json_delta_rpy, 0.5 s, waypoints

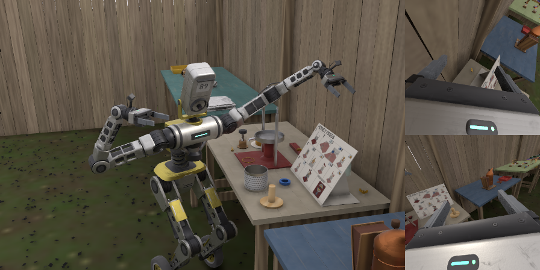R 268 -318 441, 87 48 -7, 48 -87 8, 110. L 511 608 456, 85 -1 -52, -1 -100 1, 110. Base. Camera 1715 -1088 946, -78 53 -33, 57 82 -3

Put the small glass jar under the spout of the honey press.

{"right": {"position": {"x": 0.0, "y": 0.0, "z": -1.2}}, "left": {"position": {"x": -1.7, "y": 15.5, "z": -25.1}, "rotation": {"roll": 0.0, "pitch": -0.4, "yaw": -1.0}, "grip": 0.67}}
